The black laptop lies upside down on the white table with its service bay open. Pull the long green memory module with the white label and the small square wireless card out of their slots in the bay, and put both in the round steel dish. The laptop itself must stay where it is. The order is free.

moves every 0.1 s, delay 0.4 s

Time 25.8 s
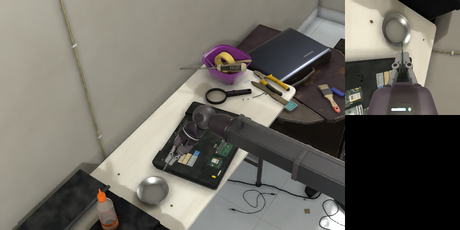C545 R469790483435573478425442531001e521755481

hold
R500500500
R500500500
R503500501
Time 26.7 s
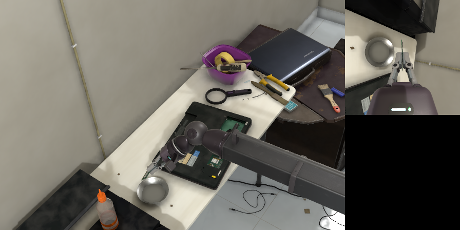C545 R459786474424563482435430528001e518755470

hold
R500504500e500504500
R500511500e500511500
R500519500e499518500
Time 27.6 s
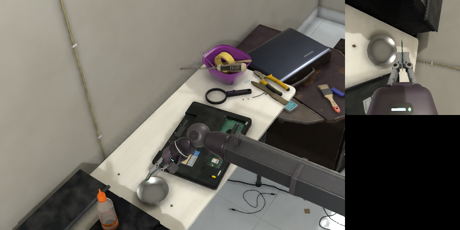C545 R461791474424563482435429527001e519762470

R500526501e499522501
R500525500e500522500
R500521500e502522500
R500512500e502515500
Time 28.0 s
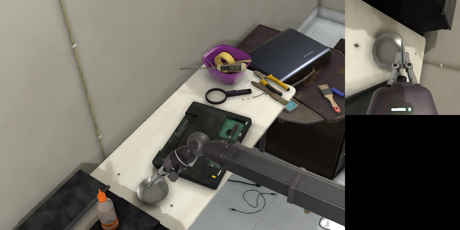C545 R461802474425564482434430527001e519772470

hold
hold
hold
R500500500
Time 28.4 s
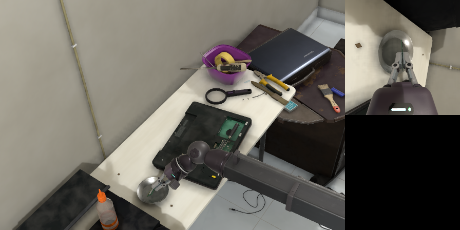C545 R461810474425563482434430527001e519779470

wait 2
R500501500
R500502500
R500503500
R500504500
R500504500
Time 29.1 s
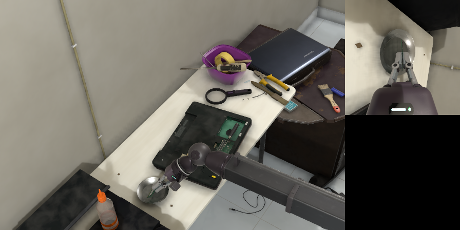C545 R461811474424563482435429527001e519781471

R500500500
hold
hold
hold
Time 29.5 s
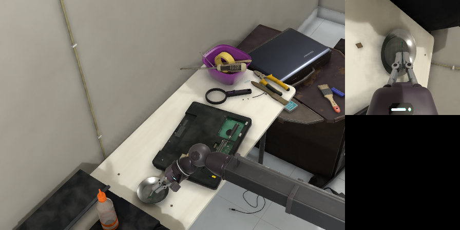C545 R461812474424563482435429527001e519782471

hold
R500500500500500500510
R500500500500500500507
hold
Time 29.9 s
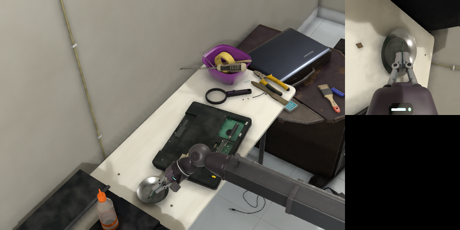C545 R461812474424563482435429527001e519782470

hold
hold
R502500499
R504500498
R506500497
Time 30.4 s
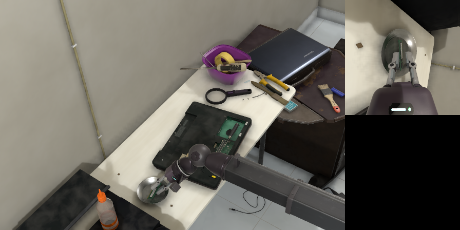C545 R461813474424563482435429527013e519782470

R508500497
R507500497
hold
hold
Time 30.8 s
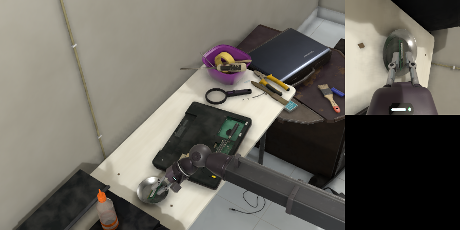C545 R461813474424563482435429527013e520782470

hold
R500497500
R500491500e500491500
R500482500e500484500
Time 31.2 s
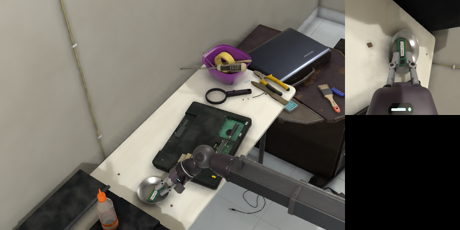C545 R464812473424563482435429527013e523782469

R500475500e501478501
R500471500e502477501
R500471501e502477501
R500473500e501478501
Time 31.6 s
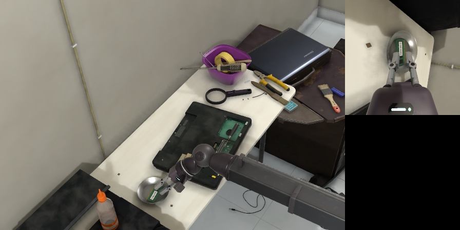C545 R464810473424563482435429527013e523780469

R500475500e500478500
R500479500e498478500
R500487500e498484500
hold
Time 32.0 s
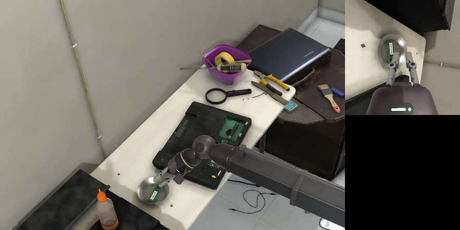C545 R464799473423561482436428528013e523770469

hold
hold
hold
R513506519498500495500
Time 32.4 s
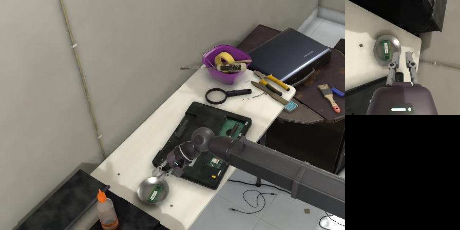C545 R464792473424563482435429527013e523761469

R527512537496500489503
R535514545495500487500
R537514544495500486503
R539513543494500486500
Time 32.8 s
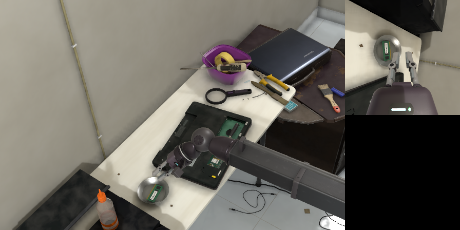C545 R466793476426565482433431528013e523762472

R540512542494500486500
R543511542494501486500
R545509541493501486503
R547508540493502486500
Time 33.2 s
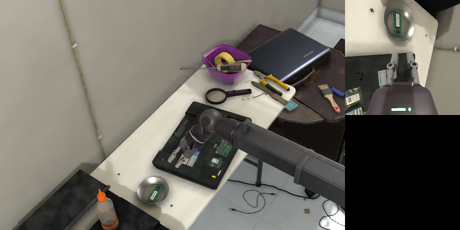C545 R480799495440576477421448532018e530762491

R548507538493502486500
R550506537493502486500
R552504537492502486500
R553503535492503486500
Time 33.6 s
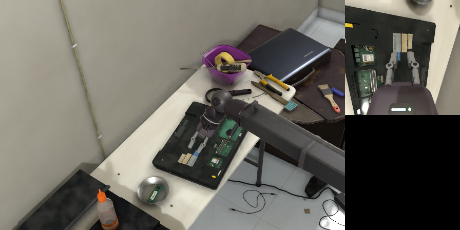C545 R499803514456585470413468538021e539762511

R550501531492503486500
R532500519495502491500
hold
hold
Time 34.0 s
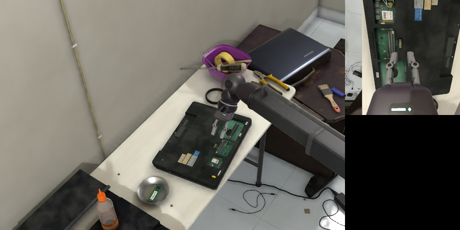C545 R520805530473589462410491543021e550762530

hold
R500500499
R500500497
hold
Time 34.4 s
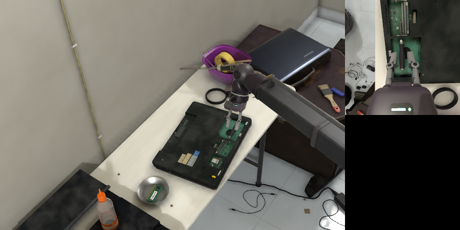C545 R528805536479589459411500545021e554762536

hold
hold
R500502500
R500508500e500508501
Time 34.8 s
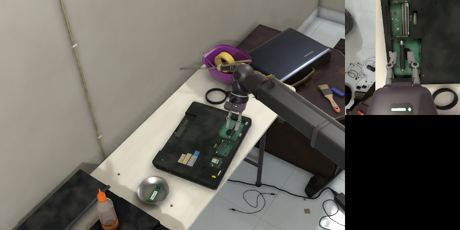C545 R528805535479589459411500545021e554762535

R500514500e500515501
R500516500e500516501
R500511500e500512501
hold
hold
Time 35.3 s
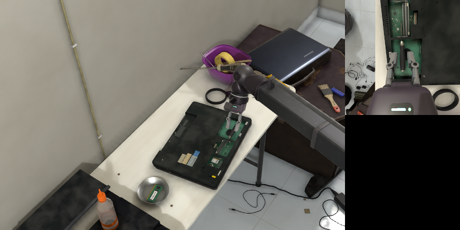C545 R528807535479589459411500545021e554765535

hold
hold
R500500500500500500479
hold
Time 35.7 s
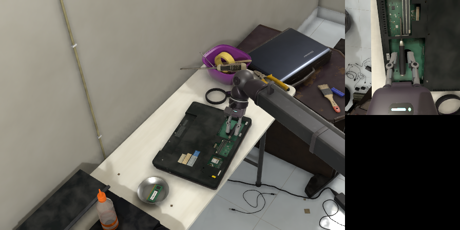C545 R528811535479589459411500545021e554768535

hold
hold
hold
hold
hold
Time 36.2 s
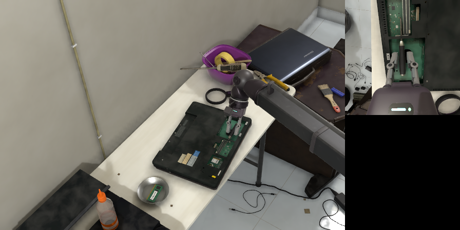C545 R528811535479589459411500545014e554768535

hold
R502500503
R504500505
R504500507499499500500
R503500508499497500500
R502498508498496501500
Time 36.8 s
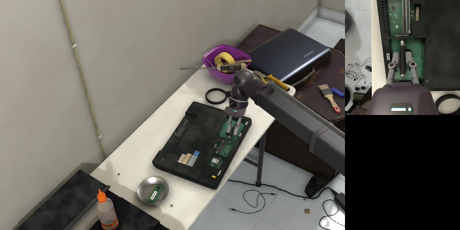C545 R528811535479589459411500545013e554768535

R502496507496497502500
R502494507494497503500
R503493509494496503500
R505495516496493502500
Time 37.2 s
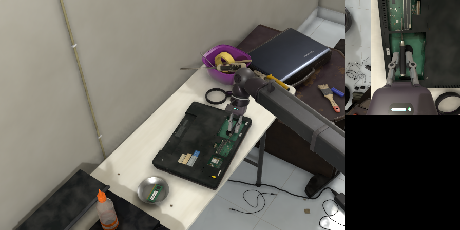C545 R530811538480589458410500543013e555768538

R508496521498490501500
R507496516500492500500
R503496506
hold
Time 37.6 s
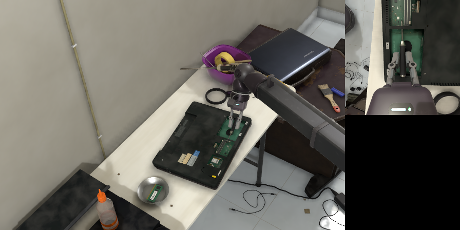C545 R530809541480585451408500539013e555768545

R501499500
hold
hold
hold
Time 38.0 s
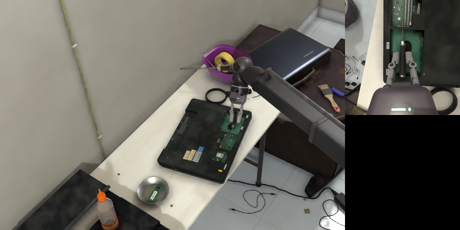C545 R532808547484584448405500530013e555767552

R501500500e500504503
R501501500e500506503
R501502501e500506503
R501502501e500507503
R501503500e500507503
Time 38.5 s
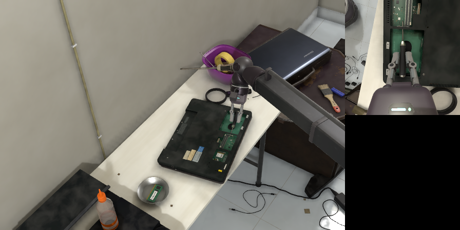C545 R532808547484584448405500530013e555767552

R501502500e500506502
R500495500500500500500e500499500
R499495501e499497500
hold
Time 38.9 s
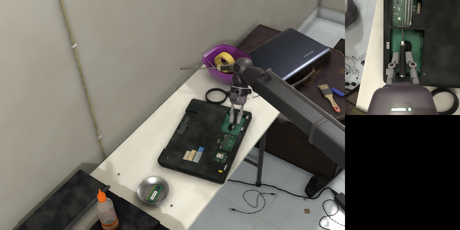C545 R532809547484584448405500530013e555768552

hold
hold
hold
R500499500
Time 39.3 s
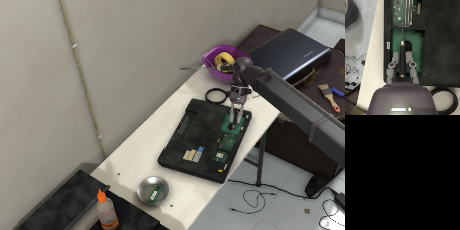C545 R532809547484584448405500530013e555768552

R500500500e501504501
R500501500e501505501
R500502500e501505501
R500496500
hold
R501497500
hold
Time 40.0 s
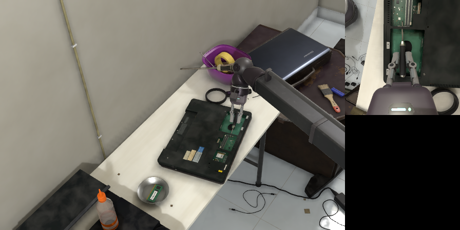C545 R532809547483584448405500530013e555769552

hold
hold
Re500504502
R501501501e500505503
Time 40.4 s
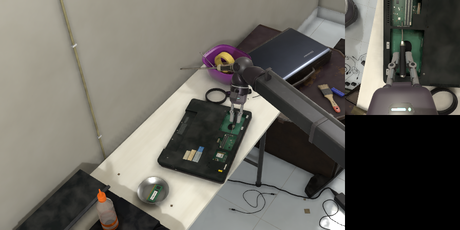C545 R532809547484584448405500530013e555768552

Re499505501
hold
R500499500
hold
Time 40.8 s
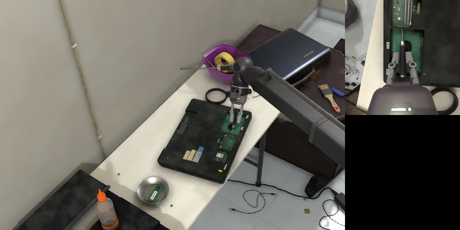C545 R532809547483584448405500530013e555768552

hold
hold
R501500500e501504502
Re500504500
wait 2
R500500497
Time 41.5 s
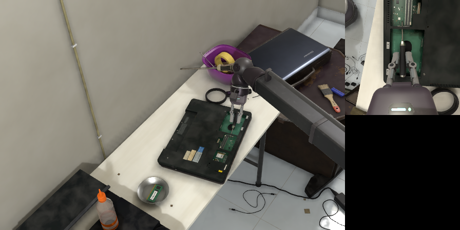C545 R532809547483584448405500530013e555768552

R499500494500502500500
R498499491500503500500
R497499489500503500500
R496499488499504500500
R496499487499504500500
R496499488500504500500
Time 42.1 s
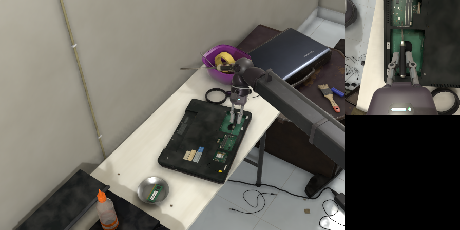C545 R532810547483584448405500532013e555769551

R497499489500503500500
hold
hold
hold
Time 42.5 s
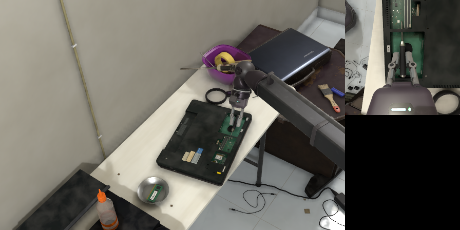C545 R531810542480584449407500537013e556769546

hold
hold
R497499494499501501500
R496499491499502501500
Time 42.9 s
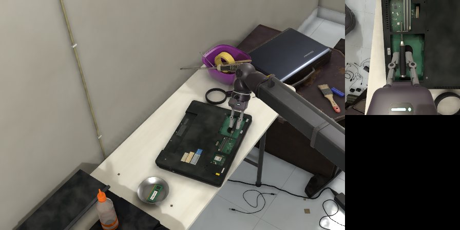C545 R531810541479584450408500539013e556769545

R495499489500502500500
R495499490500502500500
hold
hold
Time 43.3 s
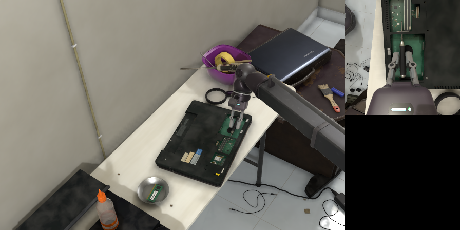C545 R531810540478584450408500540013e556769543

R498499498
hold
hold
R499500499500500500500
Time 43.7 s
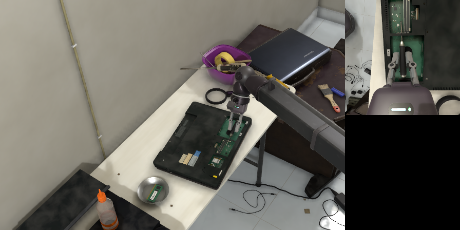C545 R530810537477584451409500542013e556769541

R499501499502500499500
R500502499
R500502500502500499500
R500502501502500499500
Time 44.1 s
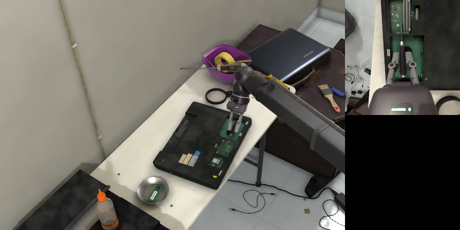C545 R529810537477584451409500542013e556769541

hold
hold
R500500500
R500500500500499500500
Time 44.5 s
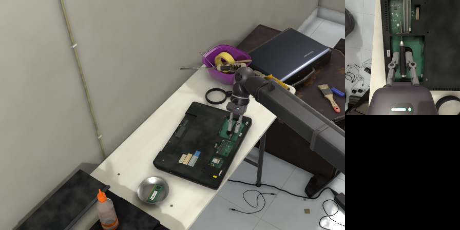C545 R529810537478586453409500542013e555769540

R502501501501497500500
R503501502501494500500
R503501502501491500500
R502500501500490499500
R502500501500490499500
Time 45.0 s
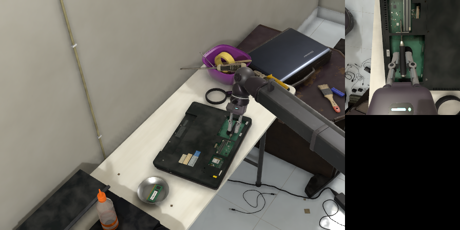C545 R529811537479586453409500541013e555769540

R501500501500491500500
hold
hold
R501500500
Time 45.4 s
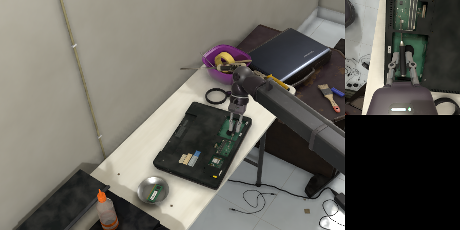C545 R530811537484586452405500531013e553769541

hold
hold
R501499501499500500500
R501498502498500500500
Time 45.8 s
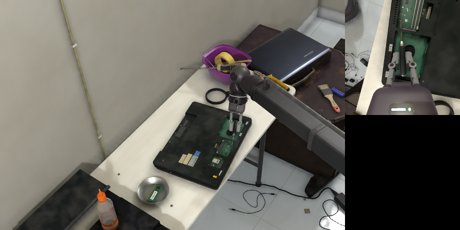C545 R531811538488586451403500523013e552769542

R502497503497500501500
R502496504496500501500
R502495506495500502500
R502495509495500502500
